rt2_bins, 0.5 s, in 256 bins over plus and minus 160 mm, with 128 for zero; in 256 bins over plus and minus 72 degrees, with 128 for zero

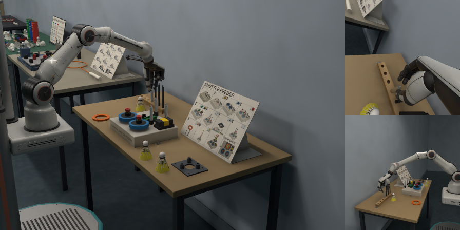R 798 252 119, 0 -1 -100, 79 61 -1, 28, tips 21 42 176, 34 91 178, 9 91 178, -14 57 94, -30 55 84. Base. Camera -409 -1990 875, 49 80 -35, 86 -52 0

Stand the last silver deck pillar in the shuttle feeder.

0 128 128 114 128 128 128 203 128 128 128 128 128 128 128 128 128 128 128 128 128 128 128 128 128 128
